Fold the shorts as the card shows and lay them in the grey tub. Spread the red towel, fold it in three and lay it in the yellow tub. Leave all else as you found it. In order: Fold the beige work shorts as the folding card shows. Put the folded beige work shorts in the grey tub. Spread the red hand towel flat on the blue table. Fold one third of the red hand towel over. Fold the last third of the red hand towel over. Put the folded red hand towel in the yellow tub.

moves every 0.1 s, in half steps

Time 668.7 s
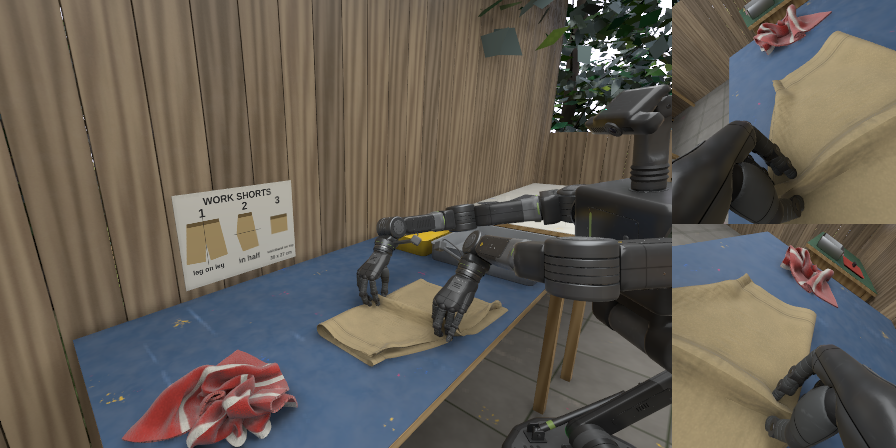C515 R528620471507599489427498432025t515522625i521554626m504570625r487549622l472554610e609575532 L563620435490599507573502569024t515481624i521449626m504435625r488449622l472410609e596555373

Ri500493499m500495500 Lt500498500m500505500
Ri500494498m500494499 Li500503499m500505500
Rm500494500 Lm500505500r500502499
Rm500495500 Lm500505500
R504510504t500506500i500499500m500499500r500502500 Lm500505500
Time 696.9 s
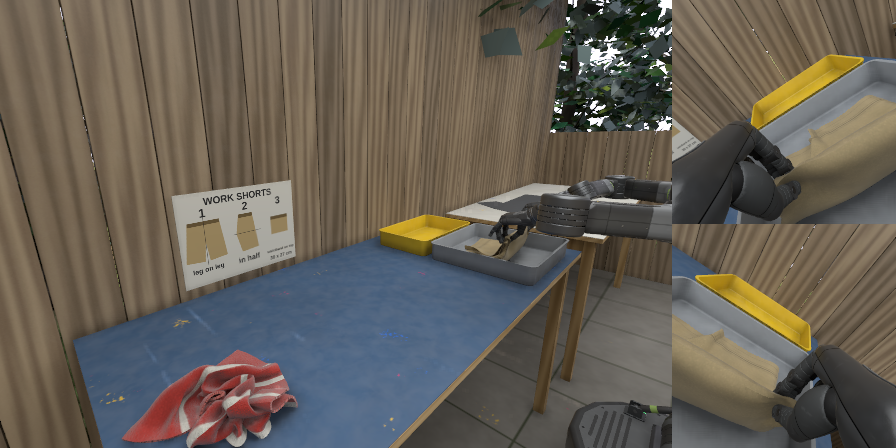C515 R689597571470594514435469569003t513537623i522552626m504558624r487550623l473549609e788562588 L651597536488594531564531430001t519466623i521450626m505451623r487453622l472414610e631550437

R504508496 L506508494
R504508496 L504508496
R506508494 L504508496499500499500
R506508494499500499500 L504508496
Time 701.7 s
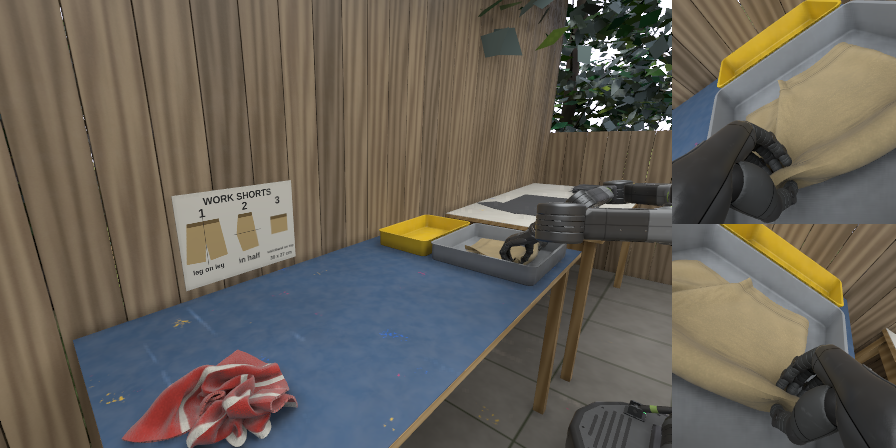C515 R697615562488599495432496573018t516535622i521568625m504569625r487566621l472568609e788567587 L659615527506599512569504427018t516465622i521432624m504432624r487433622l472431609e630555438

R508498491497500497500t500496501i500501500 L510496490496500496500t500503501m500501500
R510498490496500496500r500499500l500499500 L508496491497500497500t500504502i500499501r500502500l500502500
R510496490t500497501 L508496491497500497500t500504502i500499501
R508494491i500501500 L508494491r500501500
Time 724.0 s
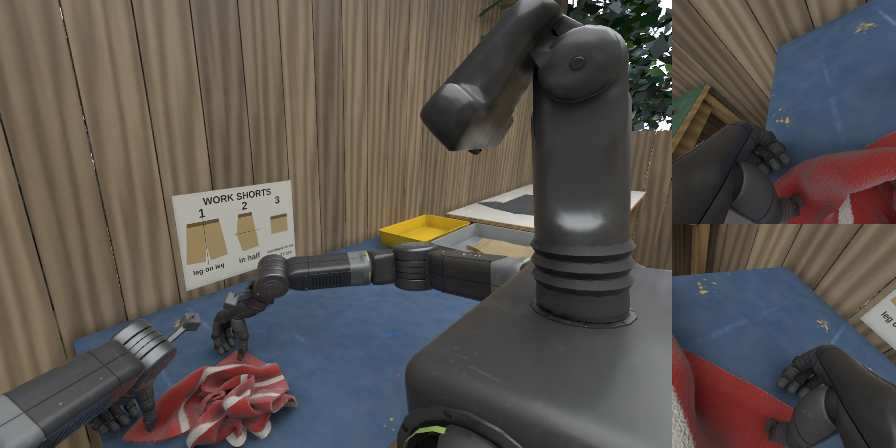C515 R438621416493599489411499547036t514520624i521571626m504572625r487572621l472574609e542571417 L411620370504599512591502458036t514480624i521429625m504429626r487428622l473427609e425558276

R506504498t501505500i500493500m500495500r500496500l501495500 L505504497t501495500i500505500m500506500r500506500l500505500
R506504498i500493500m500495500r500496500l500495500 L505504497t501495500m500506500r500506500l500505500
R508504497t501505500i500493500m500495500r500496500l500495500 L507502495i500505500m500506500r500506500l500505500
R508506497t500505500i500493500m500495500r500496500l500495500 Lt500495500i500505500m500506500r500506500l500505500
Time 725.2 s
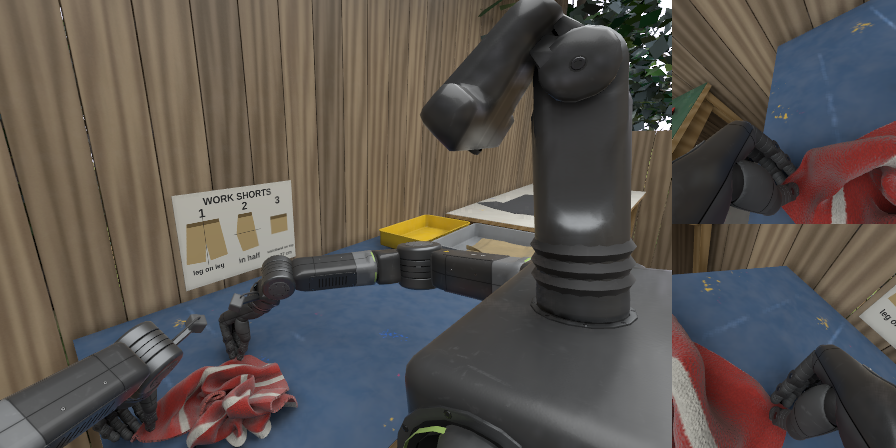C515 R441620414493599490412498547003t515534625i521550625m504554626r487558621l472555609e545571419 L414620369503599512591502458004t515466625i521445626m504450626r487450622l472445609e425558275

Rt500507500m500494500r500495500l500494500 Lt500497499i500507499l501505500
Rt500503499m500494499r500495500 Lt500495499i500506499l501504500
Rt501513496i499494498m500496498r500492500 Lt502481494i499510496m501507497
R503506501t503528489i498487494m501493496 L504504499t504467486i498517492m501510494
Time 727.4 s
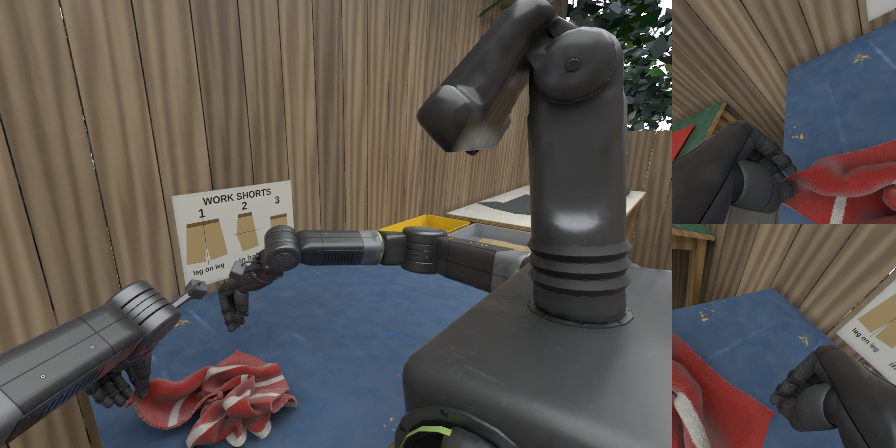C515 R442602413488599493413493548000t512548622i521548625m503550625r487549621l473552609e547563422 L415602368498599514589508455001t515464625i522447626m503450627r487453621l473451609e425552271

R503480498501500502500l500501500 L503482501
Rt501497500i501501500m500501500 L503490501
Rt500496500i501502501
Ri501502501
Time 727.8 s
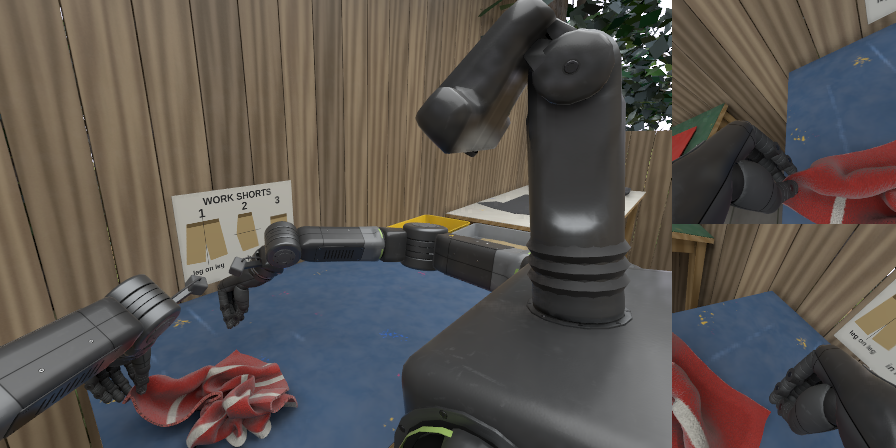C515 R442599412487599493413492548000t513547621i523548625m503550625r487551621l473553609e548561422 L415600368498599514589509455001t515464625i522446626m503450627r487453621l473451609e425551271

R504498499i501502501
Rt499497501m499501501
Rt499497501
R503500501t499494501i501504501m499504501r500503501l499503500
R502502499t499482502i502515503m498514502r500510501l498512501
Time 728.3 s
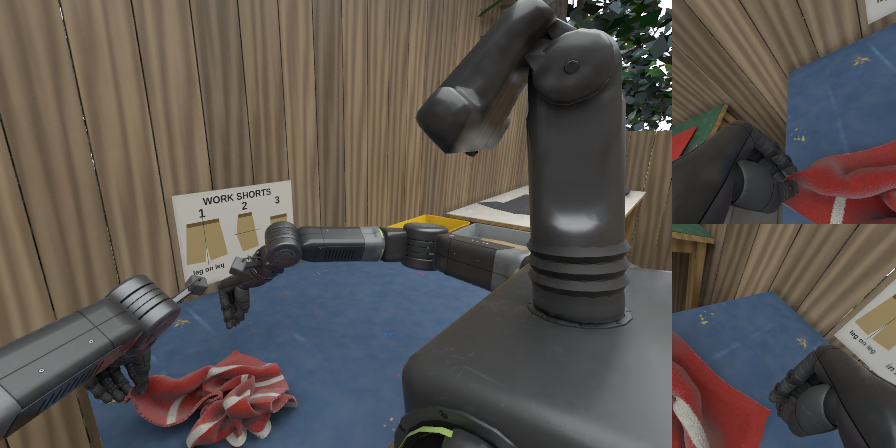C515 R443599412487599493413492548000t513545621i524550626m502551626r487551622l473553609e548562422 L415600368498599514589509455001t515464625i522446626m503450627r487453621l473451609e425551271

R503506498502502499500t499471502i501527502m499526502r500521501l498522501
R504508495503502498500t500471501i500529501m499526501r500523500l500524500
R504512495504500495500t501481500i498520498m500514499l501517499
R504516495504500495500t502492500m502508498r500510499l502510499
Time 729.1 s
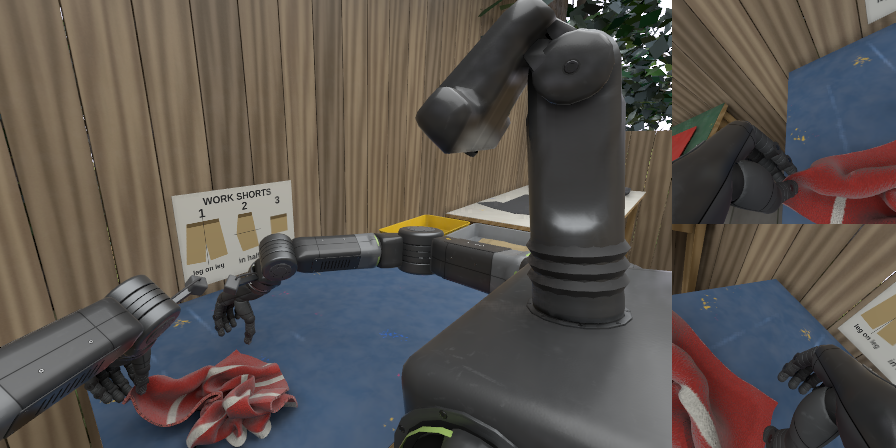C515 R443606411493600498413495549054t514512624i522581626m503581626r487580621l473583610e545563420 L415600368498599514589508455001t515464625i522446626m503450627r487453621l473451609e425551271

R504520495504502495500t501501500
R502520496504502495500t501501501i499499499m501500500
R502520499504500495500
R502520499502500496500
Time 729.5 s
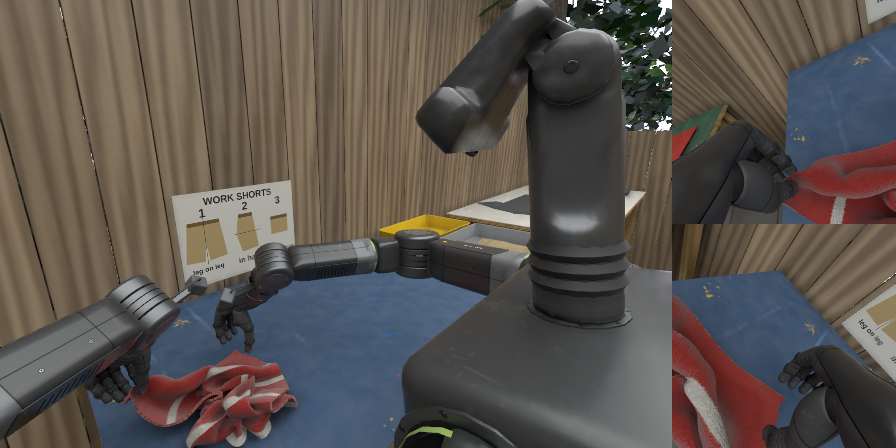C515 R443611410497600501414497550052t514513625i521580625m504581626r487581621l473583610e543565419 L415600368498599514589509455001t515464625i522446626m503450627r487453621l473451609e425551271

R502518499
R502518499
R503518501
R504520499e499506498
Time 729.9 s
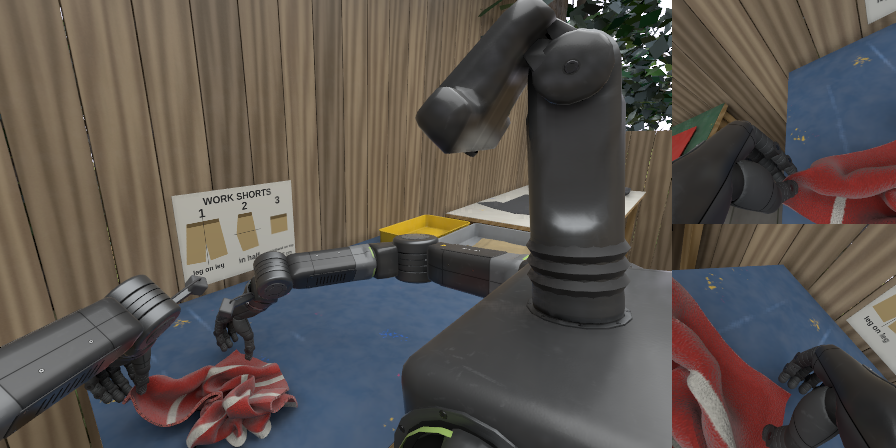C515 R443616410498600501414498550052t514513625i521580625m504581626r487581621l473583610e543567418 L415600368498599514589509455001t515464625i522446626m503450627r487453621l473451609e425551271

R504518499
R503514501
R503510501
R502508499
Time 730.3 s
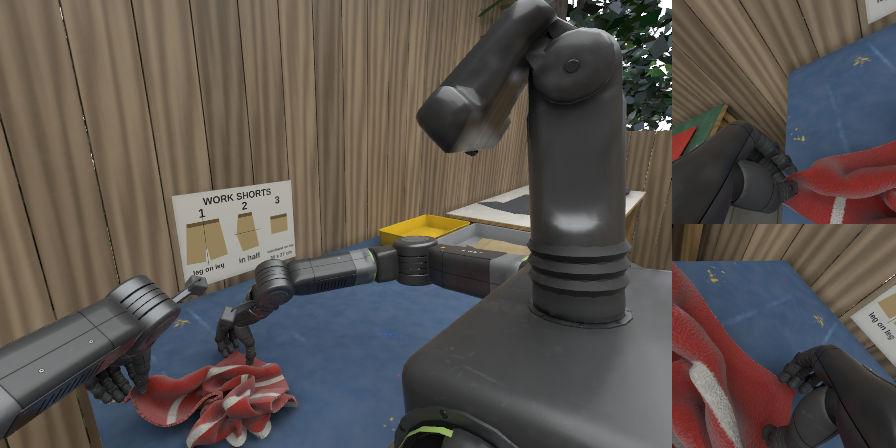C515 R443619410498600501414498550052t514513625i521580625m504581626r487581621l473583610e543568418 L415600368498599514589509455001t515464625i522446626m503450627r487453621l473451609e425551271

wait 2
R503498501
Rt501500499
hold
R503500501
R503502501
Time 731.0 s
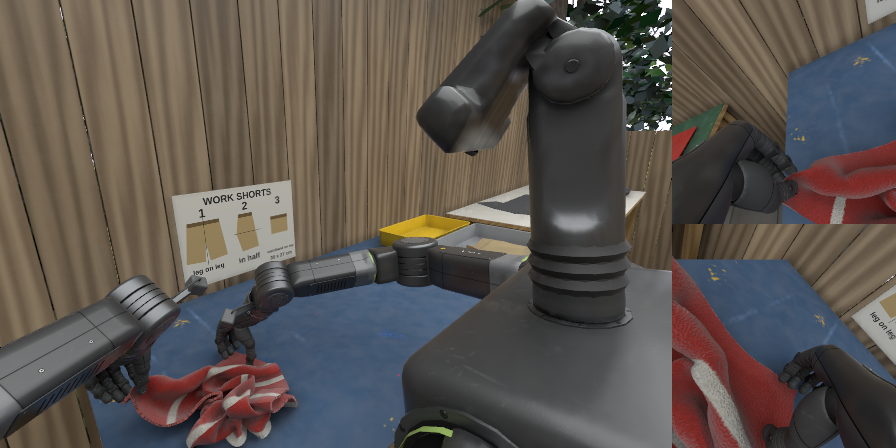C515 R443620410498600501414498550052t515513624i521580625m504581626r487581621l473583610e543569418 L415600368498599514589508455001t515464625i522446626m503450627r487453621l473451609e425551271

R503504501
R503506501
R503508501
Rt501500501
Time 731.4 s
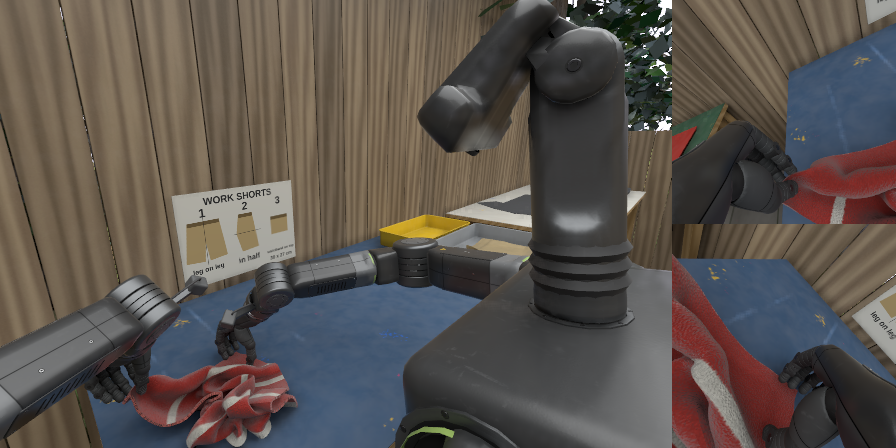C515 R443621410498600501414497550052t515513624i521580625m504580625r487581621l473583610e543569418 L415600367498599514589509455001t515464625i522446626m503450627r487453621l473451609e425551271

R503506501
Ri500501500m499500500
L503496501
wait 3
Rt500505500i500495500m500495500r500495500l500497500
hold
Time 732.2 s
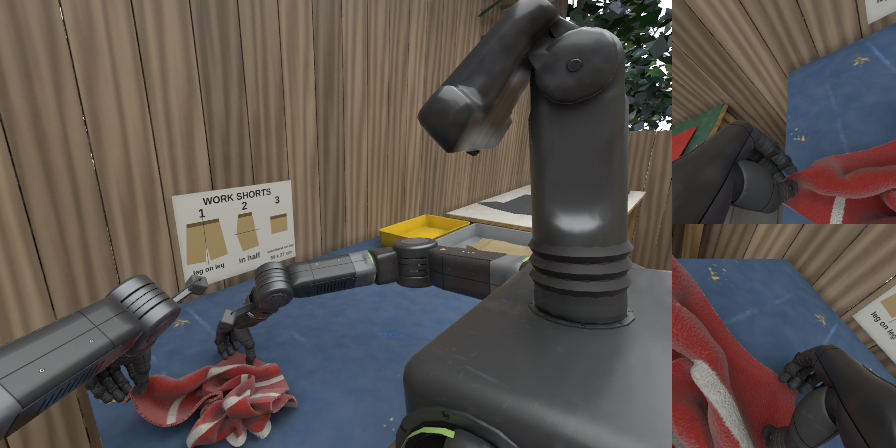C515 R443620410498600501414498550051t515513624i521580625m504580625r487580621l473582610e543569418 L415600367498599514589509455001t515464625i522446626m503450627r487453621l473451609e425551271

R504506499i500495500m500495500r500495500l500497500
Rt500505500i500495500m500495500r500495500l500497500
R503504501i500495500m500495500r500495500l500497500
Rt501505500i500495500m500495500r500495500l500497500
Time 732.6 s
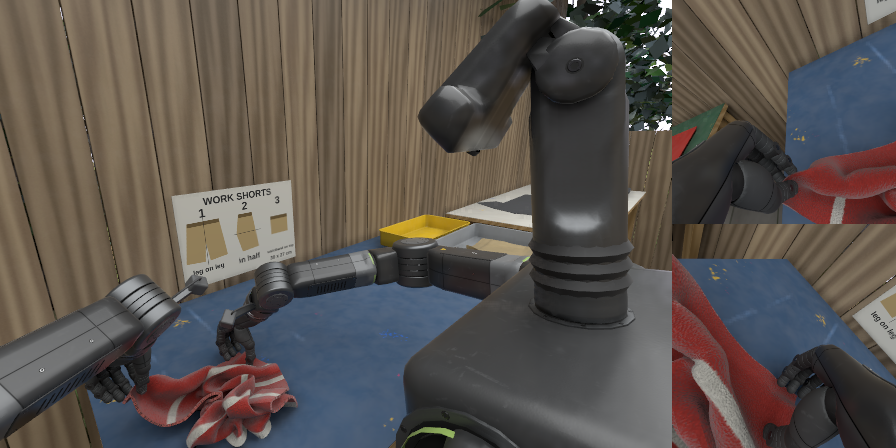C515 R443620410498600501414498550043t514515625i521573625m504573625r487573621l472578610e543569418 L415600367498599514589509455001t515464625i522446626m503450627r487453621l473451609e425551271

R503506501t501505500i500495500m500495500r500495500l500497500
Rt501506500i500495500m500495500r500495500l500496500
Ri500495500m500495500r500495500
Rt501506500i500495500m500495500r500495500l500496500
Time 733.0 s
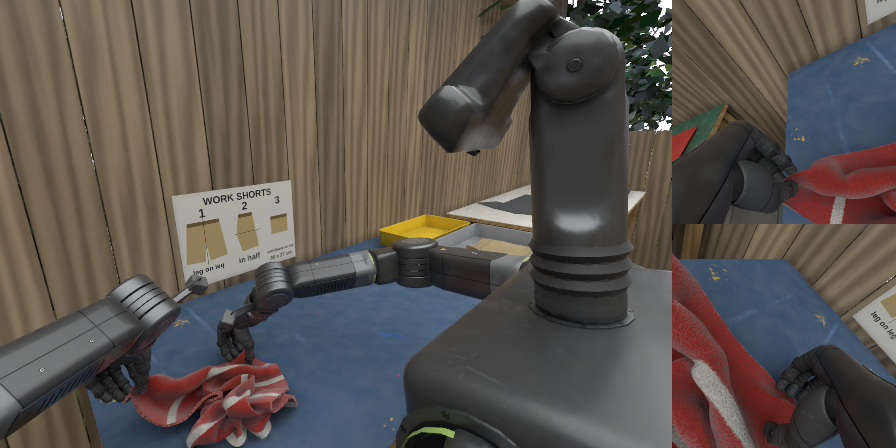C515 R443620410498600501414498550035t515517625i521567625m504567625r487567621l472574610e543569418 L415600367498599514589509455001t515464625i522446626m503450627r487453621l473451609e425551271

Rt500507500i500495500m500495500r500495500l500496500
Rt500507500i500495500m500495500r500495500l500496500
Rt500508500i500495500m500495500r500495500l500495500
Rt501508499i500495500m500495500r500495500l500495500
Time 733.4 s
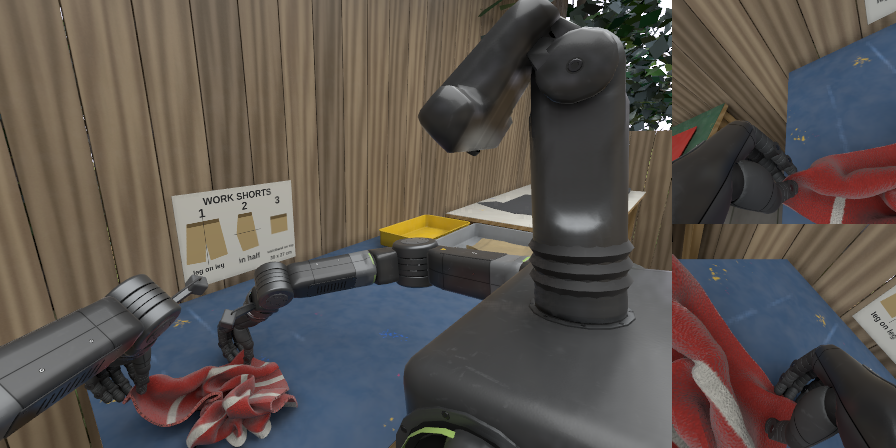C515 R443620410498600501414498550025t514521625i521561625m504561625r487561622l472569610e543569418 L415600367498599514589509455001t515464625i522446626m503450627r487453621l473451609e425551271

Rt501509499i500495500m500495500r500495500l500494500
R504504502t501508499i500494500m500495500r500495500l500494500
R504504502i500494500m500495500r500495500l500494500
R503506501t500506500i500494500m500495500r500495500l500494500
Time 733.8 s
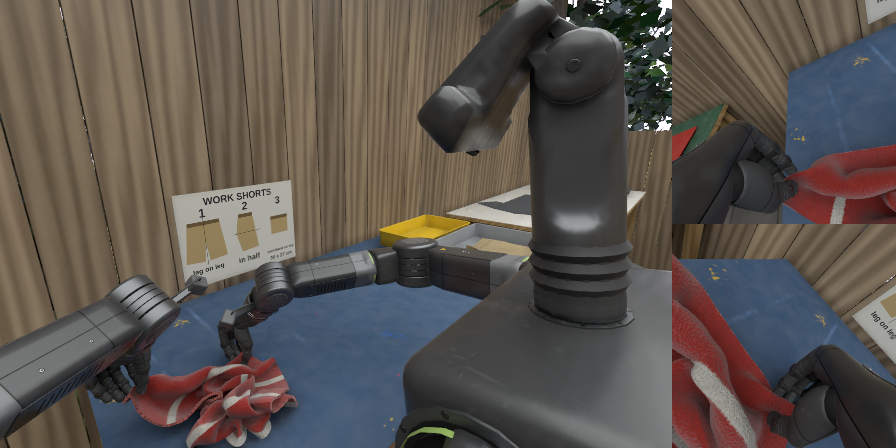C515 R443620410498600501414498550012t515528624i521555626m504555625r487554622l472561610e543569418 L415600368498599514589508455001t515464625i522446626m503450627r487453621l473451609e425551271

Rt500506500i500493499m500495500r500495500l500494500
Rt500502500i500493499m500495500r500495500l501494500
Ri500493498m500494500r500495500l501494499
Rt501509498i500495498m500498499l500493499
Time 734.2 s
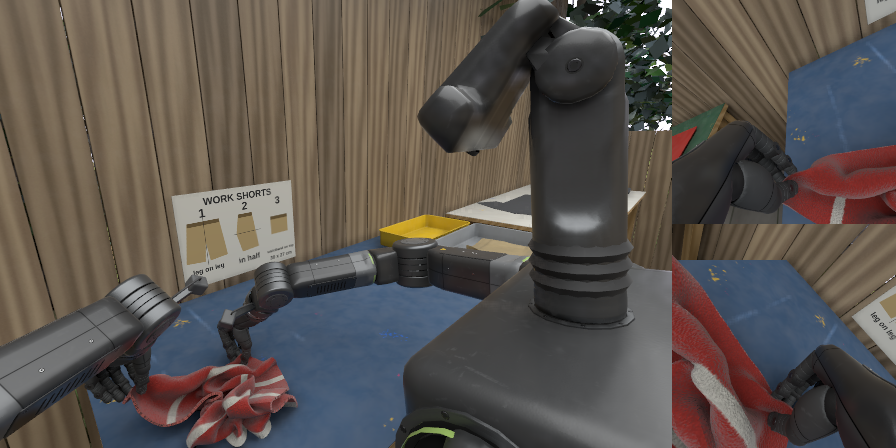C515 R443620410498600501414497550009t514527625i521551626m504550626r487548622l473554610e543569418 L415600367498599514589509455001t515464625i522446626m503450627r487453621l473451609e425551271

R506506501t502519496i499491497m501497498
Rt503528492i499490496m501495497l500497500 L503498501
Rt503529490i498489495m501493497
Rt503528490i498488495
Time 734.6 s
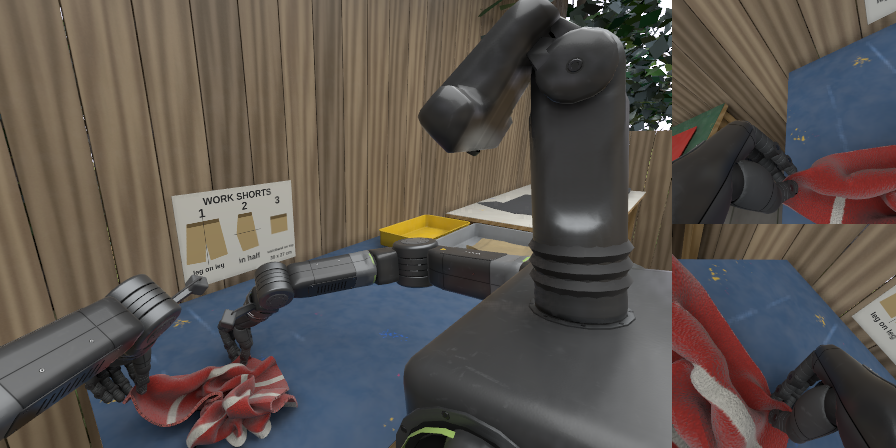C515 R443620410498600501414498550003t514531625i521548625m504550625r487547622l472549609e543569418 L415600367498599514589509455001t515464625i522446626m503450627r487453621l473451609e425551271

Rt504528490i499487494m500492496
Rt505528490
hold
Rm502493497
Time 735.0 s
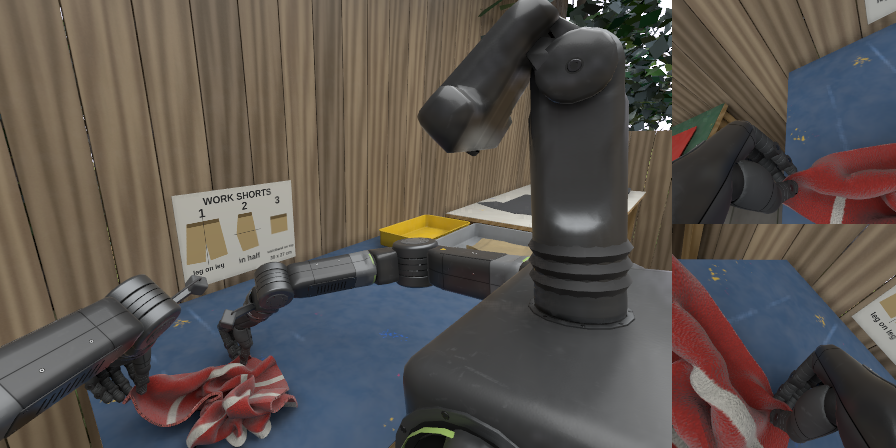C515 R443620410498600501414497550003t513531625i519548625m503550625r487547622l472549609e543569418 L415600367498599514589509455001t515464625i522446626m503450627r487453621l473451609e425551271

hold
hold
hold
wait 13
R504500499 L503494501
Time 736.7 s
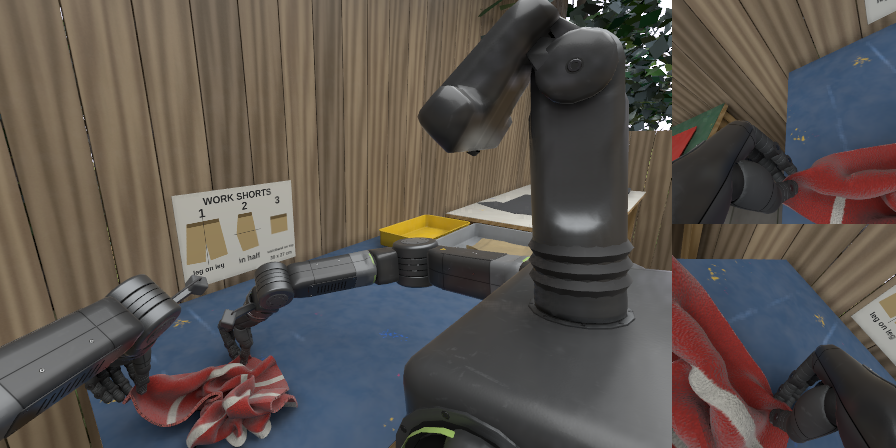C515 R443620410498600501414497550003t513531625i519548625m504550626r487547622l472549609e543569418 L415600368498599514589509455001t515464625i522446626m503450627r487453621l473451609e425551271

R506494501498500501500 L504488502501500502500
R507484503 L504480502501502502500
R509472503498500504500 L507474503501502502500
R511458502499502506500 L507468503501502502500
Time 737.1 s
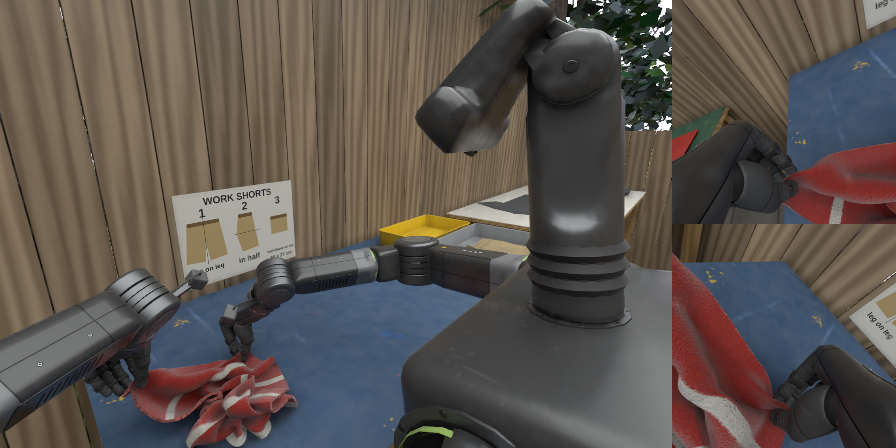C515 R444617410497600500414497550002t513532625i519548625m505550626r487547622l472549609e544568419 L415597368497599515588510454001t515464625i522446626m503450627r487453621l473451609e426550271

R515452504499502506500 L509462503501502502500
R516446506497500507500 L509458506502504503500
R516446506497500507500 L510458508502506503500
R519448506499504506500e518474512 L510456508502508503500
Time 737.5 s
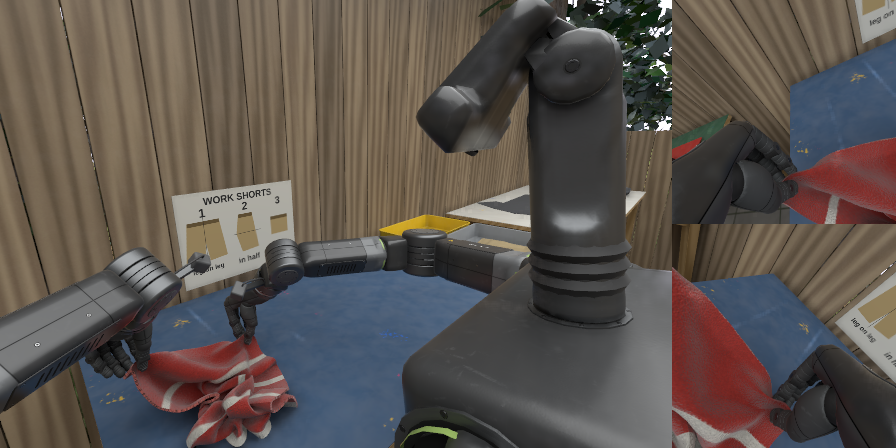C515 R447607412492600499414494551002t513532625i519548625m505550626r487547622l472549609e548564422 L417588369496599516587512452001t515464625i522446626m503450627r487453621l473451609e426547271

R519446506501506504500 L512456506502508503500
R521446505502506506500 L512458506501508504500
R522448504502506506500 L513458508501508504500e503480508
R523448506503508505500 L514456510502506506500e503476505
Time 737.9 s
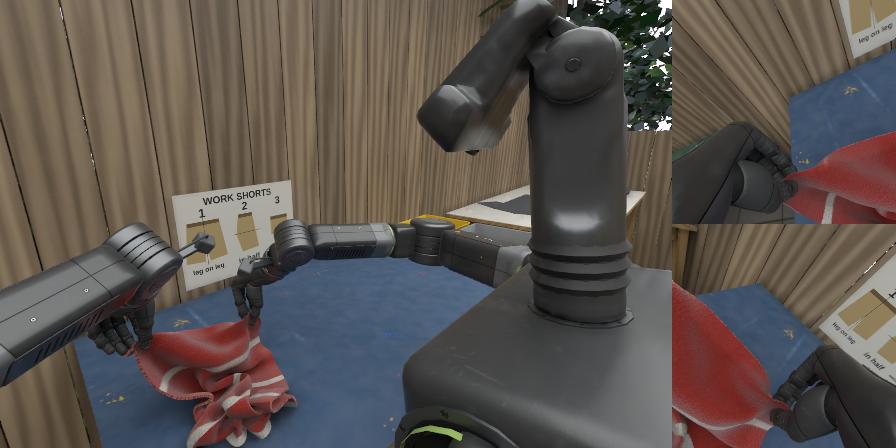C515 R451596413488599501417489555002t513532625i519549625m505550626r487547622l472549609e552559425 L419580371494598518583515447001t515464625i522446626m503450627r487453621l473451609e426543271

R523448506503508505500 L516456509503506505500
R526448506502506506500 L515456507502508503500
R528450505502506506500 L515458507501508504500
R528448505503508505500 L516456509501508504500
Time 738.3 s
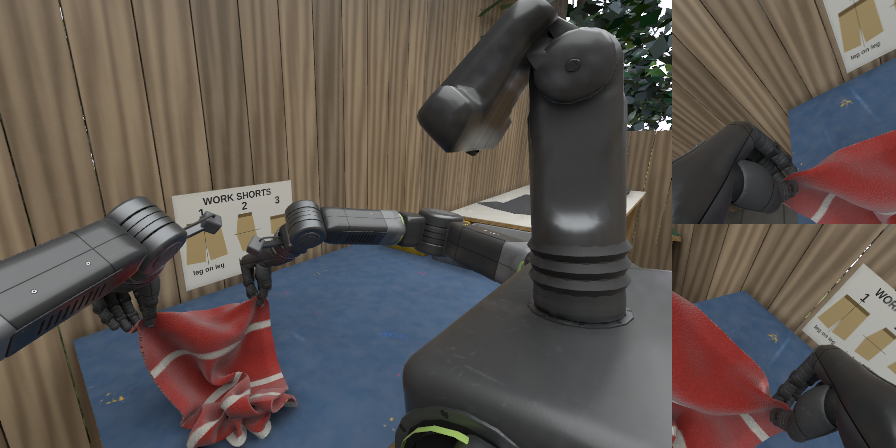C515 R455585414484599504421485559002t513532625i519549625m505550626r487547622l472549609e557555426 L421571373492598519580518443001t515464625i522446626m503450627r487453621l473451609e427540272

R529450507503508505500m500492496e519472506 L517458508501508504500
R531450506503506505500 L517458508503508505500
R531450506502506506500 L518458509503506505500
R529452504502506506500 L518460509501506504500
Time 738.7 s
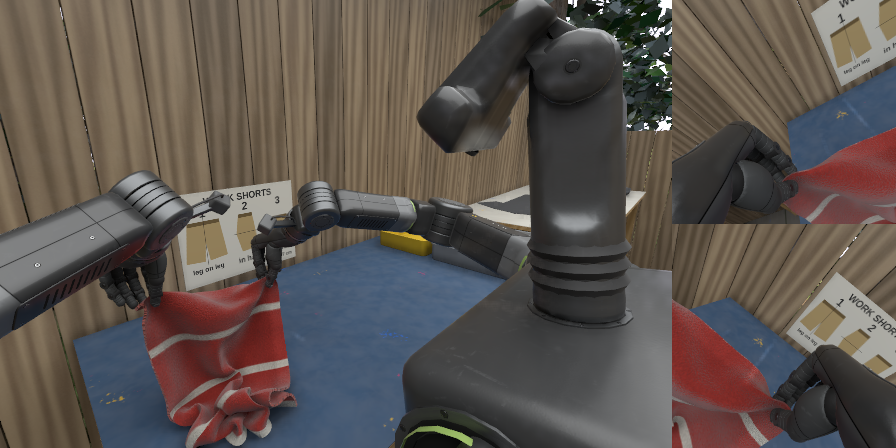C515 R461574415480598507425480563002t513532625i519549625m504550626r487547622l472549609e561549428 L425562375490597522576522439001t515464625i522446626m503450627r487453621l473451609e428537274

R529458507502508503500 L517462508501506504500
R525466505502506503500 L515468507502506503500
R521470502502504503500 L512476504501504502500
R517478503 L509482503501504502500
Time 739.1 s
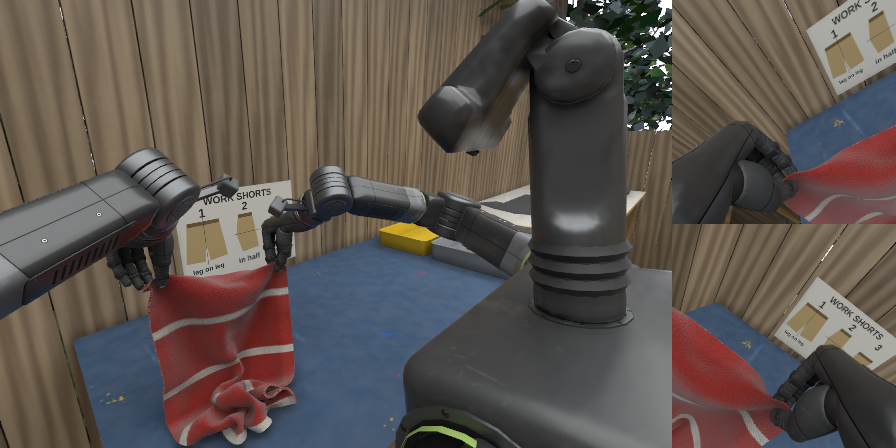C515 R466567417477597509428477566002t513533625i519549625m504550626r487547622l472549609e565546429 L427556376488597523573524436001t515464625i522446626m503450627r487453621l473451609e428534275

R513484501501502502500 L507486503
R507492500
hold
hold
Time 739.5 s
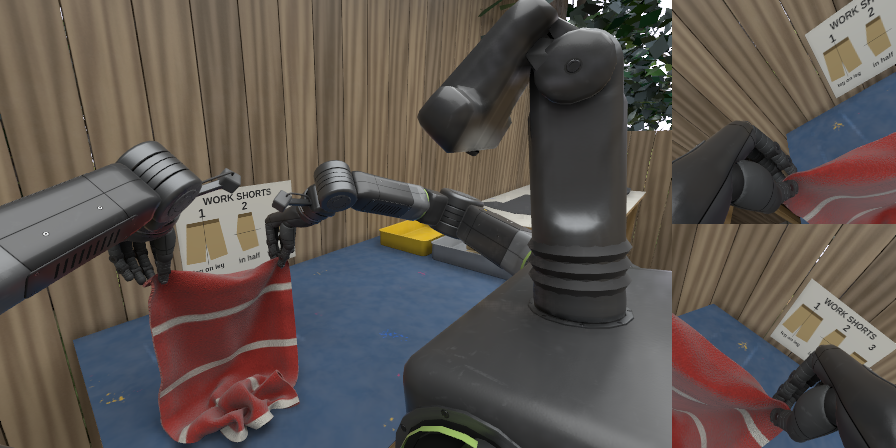C515 R467565417477597510429476566002t513533625i519549625m504550626r487547622l472549609e566546429 L428554377488597523572524435001t515464625i522446626m503450627r487453621l473451609e429534276

hold
L503496498
hold
hold
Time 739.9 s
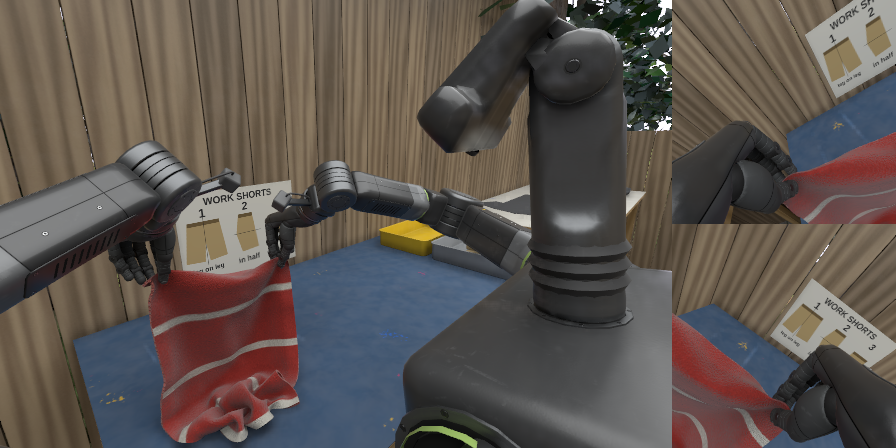C515 R467565417477597510429476566002t513533625i519549625m504550626r487547622l472549609e566546429 L428554376488597523572524435001t515464625i522446626m503450627r487453621l473451609e429534276

R502500499 L503498501
hold
R502498499
hold
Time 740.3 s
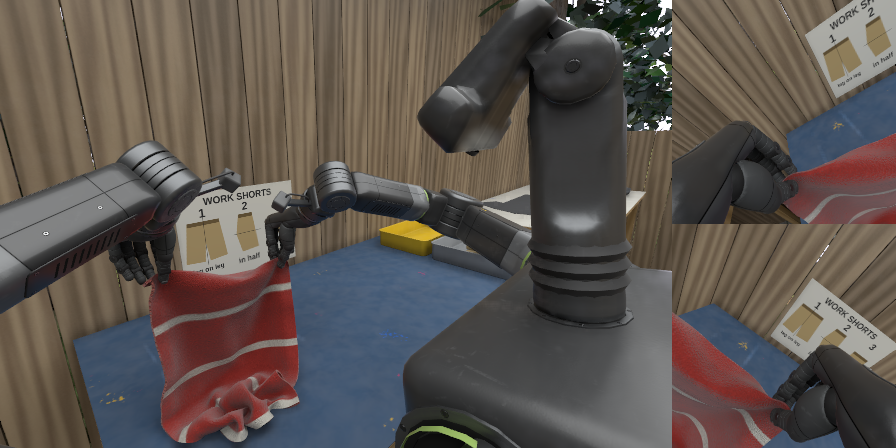C515 R467565417477597510429476566002t513533625i519549625m504550626r487547622l472549609e566546429 L428554377488597523572524435001t515464625i522446626m503450627r487453621l473451609e429534276

E498496
E489480
E477459
E471446
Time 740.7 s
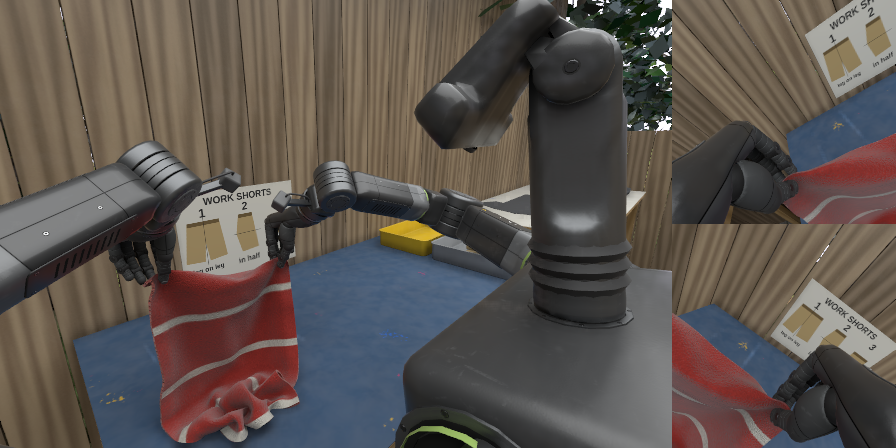C515 R467565417477597510429476566002t513533625i519549625m504550626r487547622l472549609e566546429 L428554377488597523572524435001t515464625i522446626m503450627r487453621l473451609e429534276

E476455
hold
hold
hold
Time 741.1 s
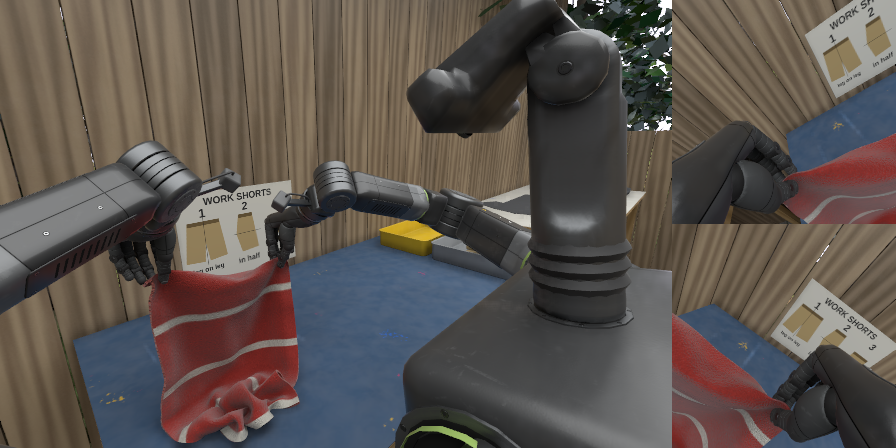C515 R467565417477597510429476566002t513533625i519549625m504550626r487547622l472549609e566546429 L428554377488597523572524435001t515464625i522446626m503450627r487453621l473451609e429534276

hold
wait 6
R506492500 L503492500e501494499
R507486502 L504486502501500501500e503490500
R508478503503502503500 L507476502e504488504
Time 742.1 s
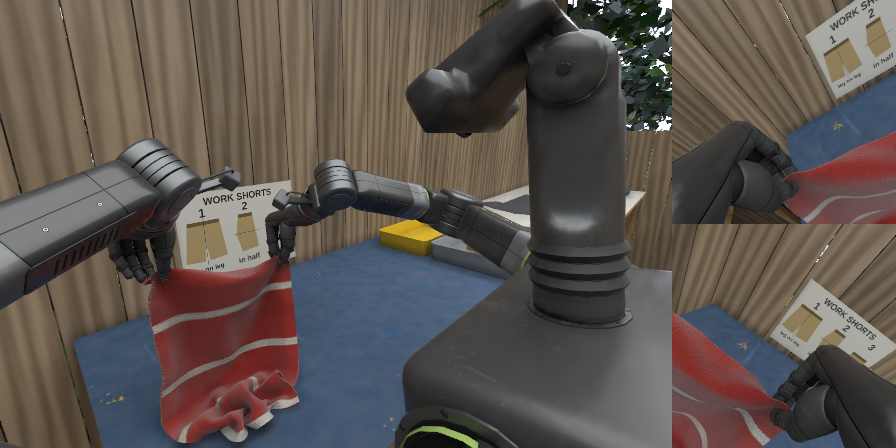C515 R468564417477597510429476566002t513533625i519549625m504550626r487547622l472549609e566545429 L428553377488596523572525435001t515464625i522446626m503450627r487453621l473451609e429532276

R511472504 L508470503501502504500e504488507
R514464504503502503500 L510462505502502506500e505486509
R515454505504500504500 L510456505504502504500e507482507
R517452507505500506500 L511452506504502504500
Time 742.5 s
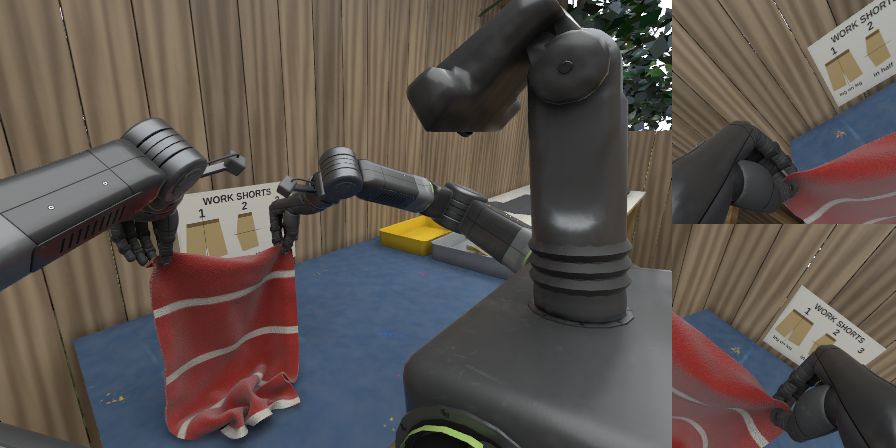C515 R470558418475596512430473567002t513533625i519549625m504550626r487547622l472549609e568542429 L429547378485596525571528435001t515464625i522446626m503450627r487453621l473451609e430529277

R518446508507502505500 L512446508505502506500
R518446508505502503500e514474498 L512446508502502506500
R516446509505502506500e512470495 L512446508502502506500
R516448509505502506500e510478496 L512446508505504506500
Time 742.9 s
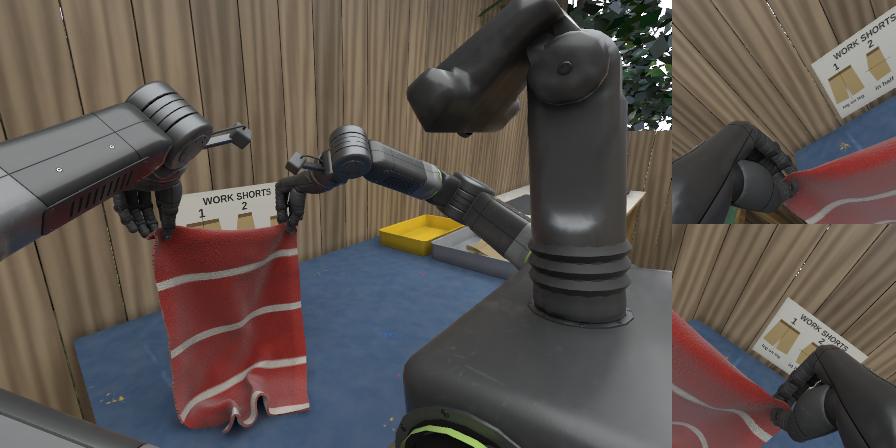C515 R473546421471594517432467566002t513533625i519549625m504550626r487547622l472549609e571537428 L431535380482594528568532434001t515464625i522446626m503450627r487453621l473451609e432525280

R516446509505502506500e507480496 L511446509505502506500
R515448508505502503500 L511446509505502506500
R516446509505502503500 L512446508504502507500
R515446508505502503500 L511446506502502506500
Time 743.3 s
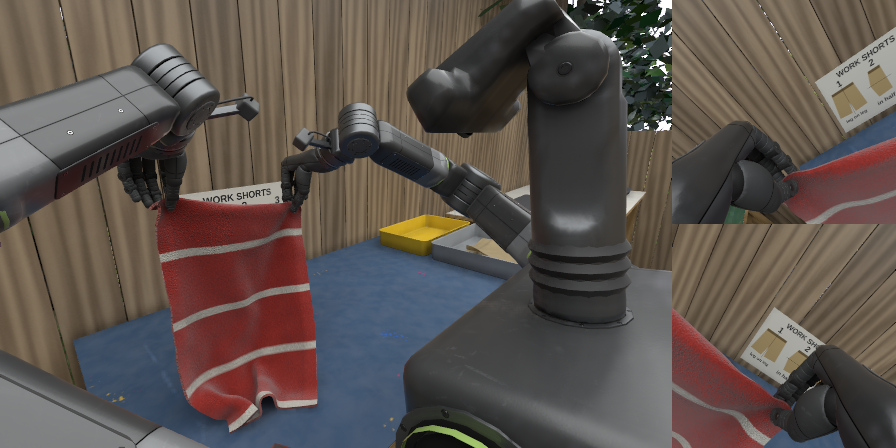C515 R476535423469593521434463566002t513533625i519549625m504550626r487547622l472549609e573532427 L433523382478592531565538434001t515464625i522446626m503450627r487453621l473451609e434520282

R516446509504504504500 L512446508504502504500
R515446508504502504500 L512446508504502504500e516474512
R515446508505502503500 L512446508504502504500
R516448509507502505500 L511446509504500504500
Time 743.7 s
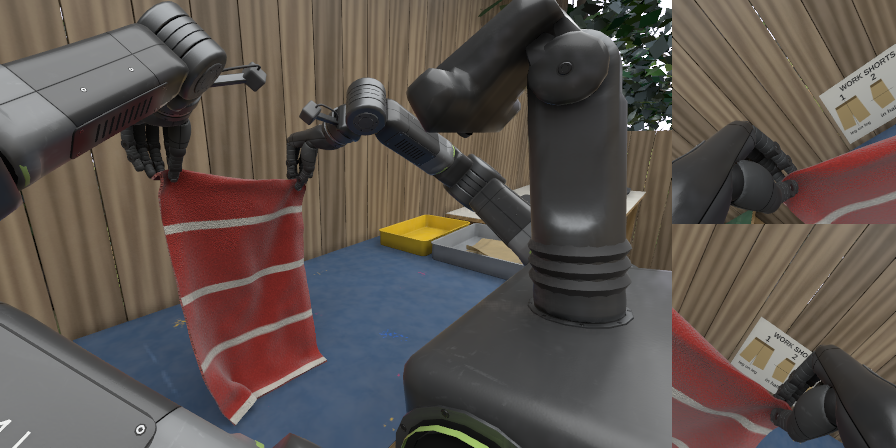C515 R479524425467591525437459566002t513533625i519549625m504550626r487547622l472549609e574528426 L435512384476591534563541434001t515463625i522446626m503450627r487453621l473451609e438515285

R514450509505504503500 L511448509504500504500
R514450509505504503500 L511450509504502504500
R512452508504502504500e506478492 L511454506504502504500
R511458506 L510460505504502504500
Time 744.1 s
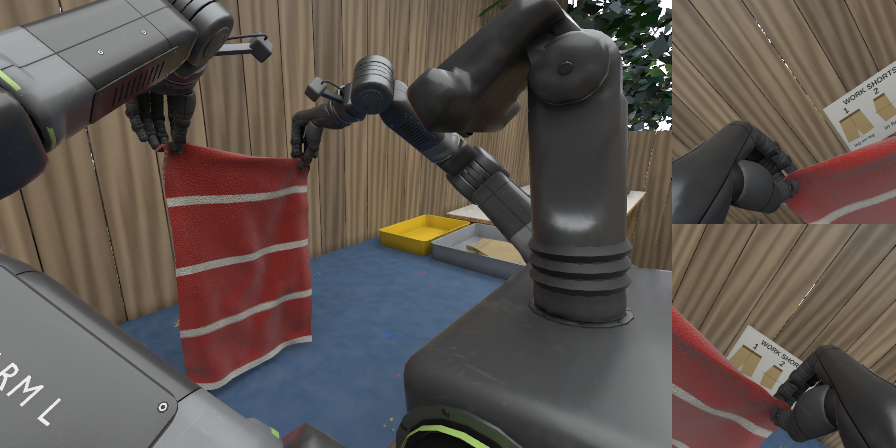C515 R481513428465589529439455565002t513533625i519549625m504550626r487547622l472549609e575524424 L437502387474589536561545435001t515463625i522446626m503450627r487453621l473451609e441510289

R510468505503502503500 L507466502504500504500
R507478502 L504476502
R504482502503500500500 L504482502501500501500
hold
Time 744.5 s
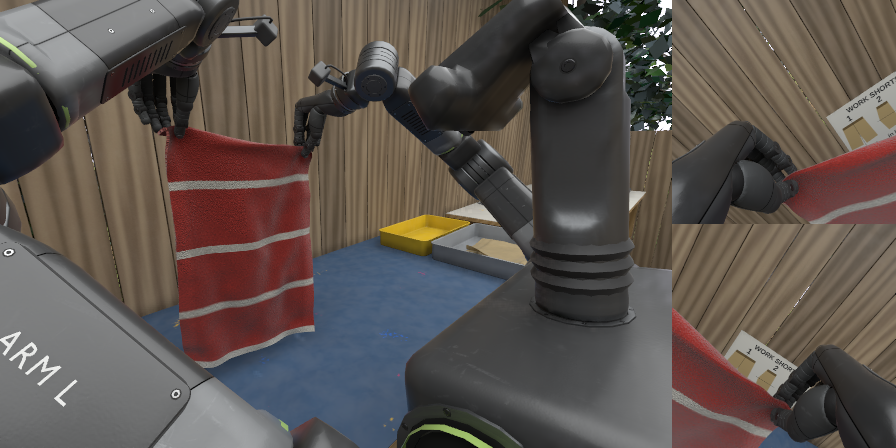C515 R482508429464588530440453565002t513533625i519549625m504550626r487547622l472549609e575521423 L438497388472588538560547435001t515463625i522446626m503450627r487453621l473451609e443508291

R501496499 L500496497
hold
hold
hold
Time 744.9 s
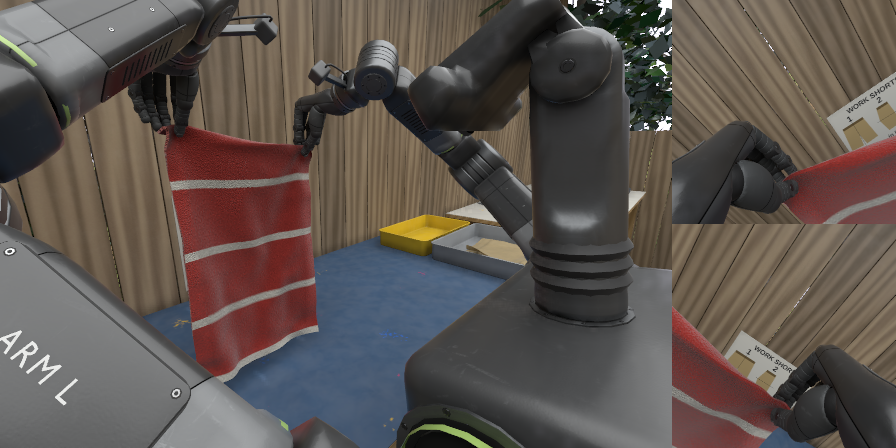C515 R482508429464588530440453565002t513533625i519549625m504550626r487547622l472549609e575521423 L438496388472588538560547435001t515463625i522446626m503450627r487453621l473451609e443508291

E494489
E485471
E479458
E481462
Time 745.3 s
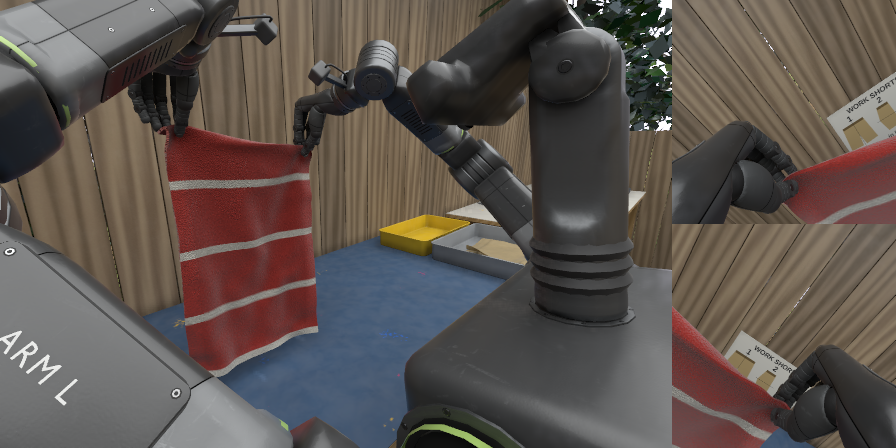C515 R482508429464588530440453565002t513533625i519549625m504550626r487547622l472549609e575521423 L438497388472588538560547435001t515463625i522446626m503450627r487453621l473451609e443508291

hold
hold
hold
hold
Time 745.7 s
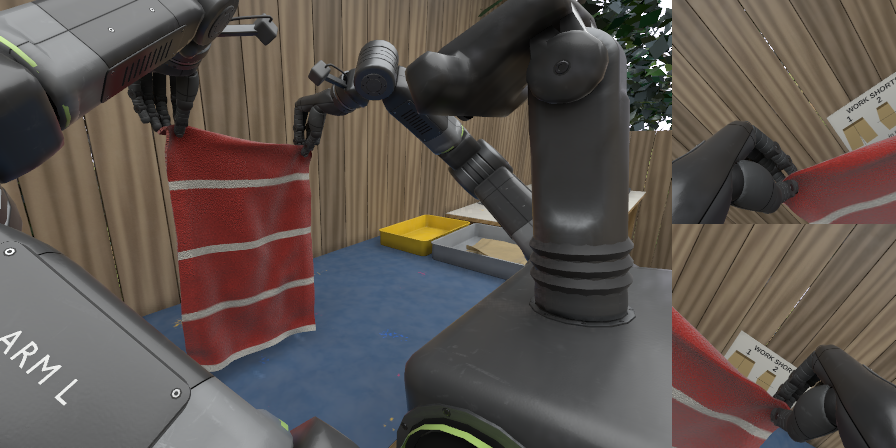C515 R482508429464588530440453565002t513533625i519549625m504550626r487547622l472549609e575521423 L438497388472588538560547435001t515463625i522446626m503450627r487453621l473451609e443508291

hold
hold
hold
hold
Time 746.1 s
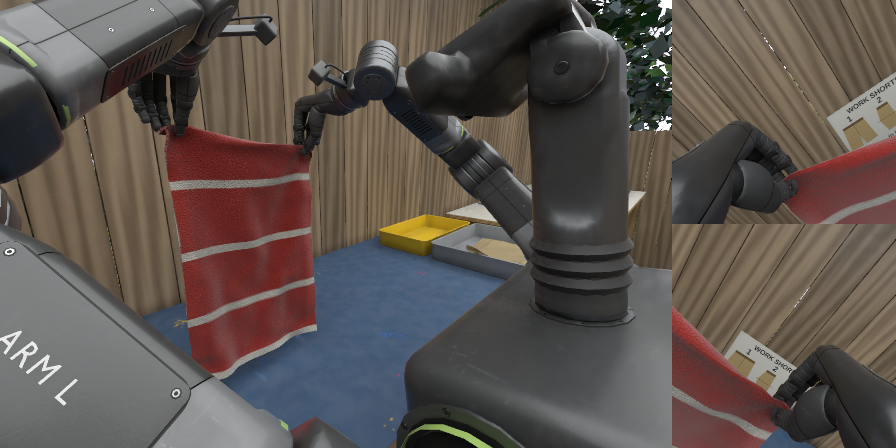C515 R482508429464588530440453565002t513533625i519549625m504550626r487547622l472549609e575521423 L438497388472588538560547435001t515463625i522446626m503450627r487453621l473451609e443508291

hold
B495499500
Lt502477491i498514495m501510495 B486496500
Lt502479492i498513495m501509495 B475492500
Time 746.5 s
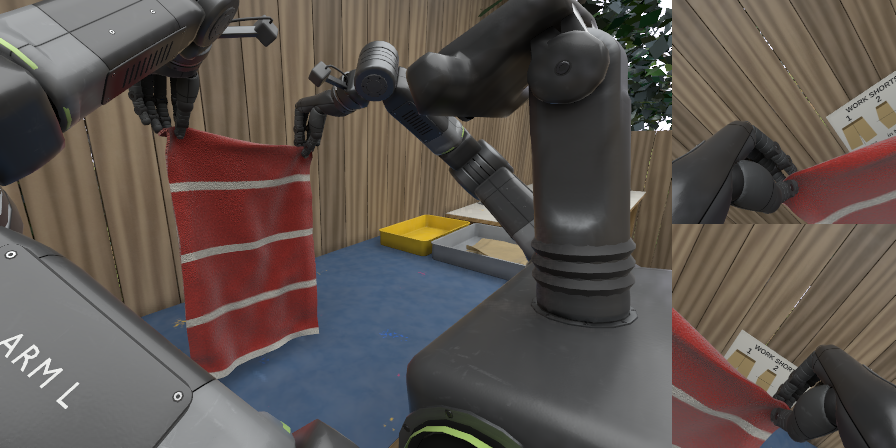C515 R483509428465589530440454565002t513533625i519549625m504550626r487547622l472549609e577521422 L439497387472588538560546435001t515463625i522446626m503450627r487453621l473451609e445508289

Lt502477491i498514495 B466489500
Lt502479492i498513495 B457487499
B448485499
B442483499
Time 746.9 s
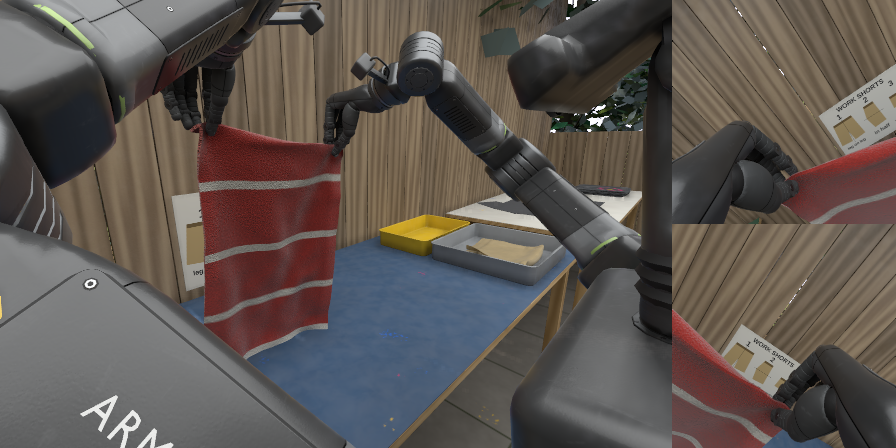C515 R498508420464588531440453565002t513533625i519549625m504550626r487547622l472549609e594521413 L454496379472588538560547435001t516464625i523446627m502450627r487453621l473451609e462508280

B438482500
B437481500
B437481499
B437481499
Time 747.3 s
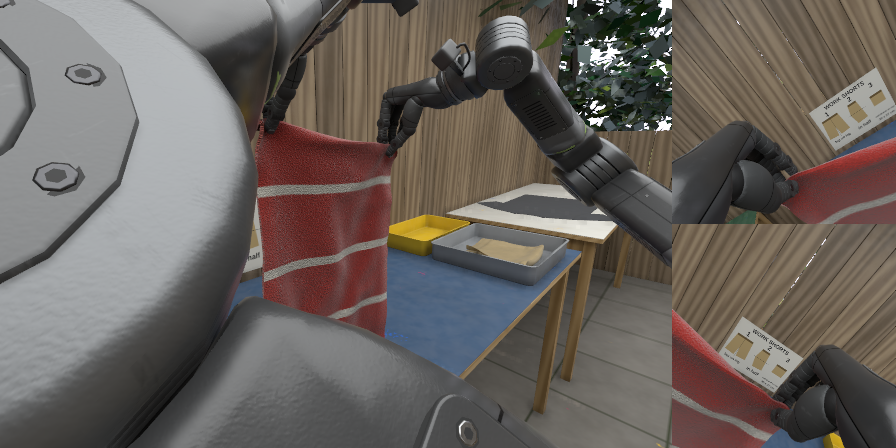C515 R523508405464588531440453565002t513533625i519549625m504550626r487547622l472549609e618521398 L478496364472588538560547435001t515464625i523446627m502450627r487453621l473451609e486508266

B440482499
B446483500
B452486500
B460488499
